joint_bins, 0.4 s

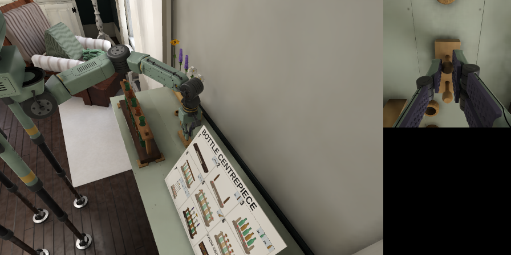R joints -19 102 94 82 -103 -88 -152, 771 -216 70, 0 0 -100, -100 -1 0, 14. Torso joints 605. Base. Camera 461 -826 781, 33 63 -70, 91 -41 6

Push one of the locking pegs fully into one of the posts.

127 146 120 135 131 121 183 18 128 128 128 128
